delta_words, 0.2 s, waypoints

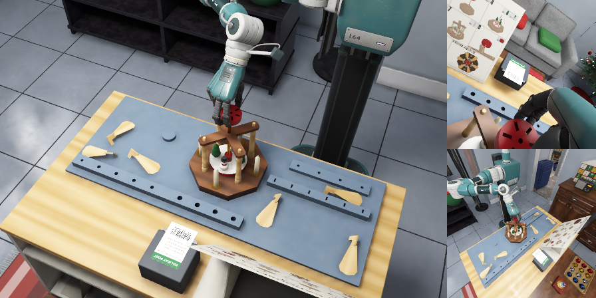R 28 899 851, 5 100 -4, -52 -1 -85, 52, tips 14 11 124, 25 78 126, 6 79 125, -10 43 56, -22 42 51. Base. Camera 1948, 1 78 63, 100 -1 0

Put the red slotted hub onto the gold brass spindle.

R down 6 tipnear 2 cw 1 tipright 3 close 15t501519498i499491499m500490497r500500500l500500500 B500500500
